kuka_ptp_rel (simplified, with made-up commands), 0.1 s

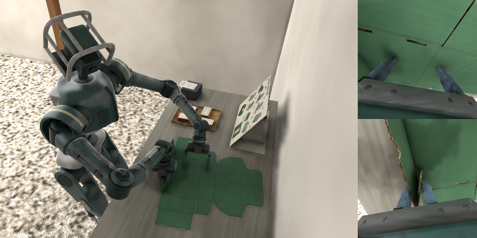R joints 76 26 -100 104 74 -78 -14, 393 -63 48, 0 0 -100, 100 9 0, 24. L joints 58 33 -77 77 89 -58 130, 517 91 18, 5 -50 -86, 100 9 0, 100. Torso joints 422. Base. Camera 678 -942 1136, -19 76 -62, 97 26 2

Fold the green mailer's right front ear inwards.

R: PTP_REL {A1 0.04, A2 -0.02, A3 0.02, A4 0.06, A5 0.02, A6 -0.07, A7 0.05}
R: GRIP(0.0)
